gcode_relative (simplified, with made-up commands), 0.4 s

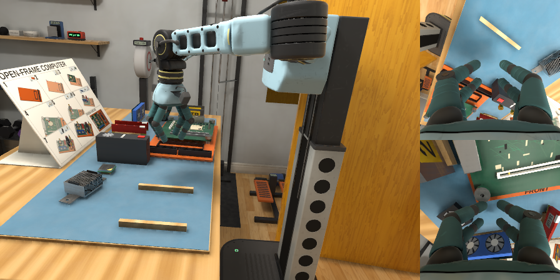R 513 -141 56, 9 -1 -100, 21 98 1, 14, tips 18 -12 128, 19 19 130, -19 19 130, -19 -20 131. L 403 321 141, 0 0 -100, 84 54 0, 30, tips 19 23 131, 19 -23 131, -19 -23 131, -19 23 131. Base. Camera 290 1030 396, 1 -94 -35, -100 -4 6

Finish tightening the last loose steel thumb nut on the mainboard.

T1 G91 G1 X-0.2 Y-0.5 Z0.0 A0.0 B0.0 C0.0 S41.2
T1 M100 (thumb) 0.1 -11.1 1.2
T2 G91 G1 X-0.2 Y-0.6 Z0.3 A0.0 B0.0 C0.0 S30.6
M100 (base) 0.0 0.1 -0.1
